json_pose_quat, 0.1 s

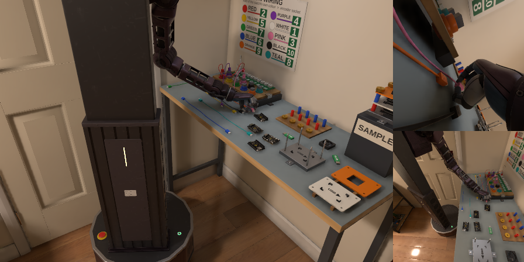R 131 -534 809, -36 -51 -78, 10 -86 51, 1, tips 13 29 90, 16 48 93, 6 37 53, -9 35 47, -18 35 43. Base. Camera -1053 -221 1446, 85 -4 -53, -4 -100 1
{"arm": {"position": [0.131, -0.534, 0.809], "rotation": [0.268, 0.944, -0.001, -0.193], "gripper": 0.001, "thumb": [0.013, 0.029, 0.090], "index": [0.016, 0.048, 0.093], "middle": [0.006, 0.037, 0.053], "ring": [-0.009, 0.035, 0.047], "little": [-0.018, 0.035, 0.043]}, "base": [0.000, 0.000, 0.000]}

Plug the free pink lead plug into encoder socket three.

{"arm": {"position": [0.130, -0.534, 0.807], "rotation": [0.268, 0.944, 0.000, -0.194], "gripper": 0.014, "thumb": [0.014, 0.017, 0.091], "index": [0.015, 0.059, 0.091], "middle": [0.006, 0.036, 0.057], "ring": [-0.009, 0.035, 0.050], "little": [-0.018, 0.035, 0.045]}}
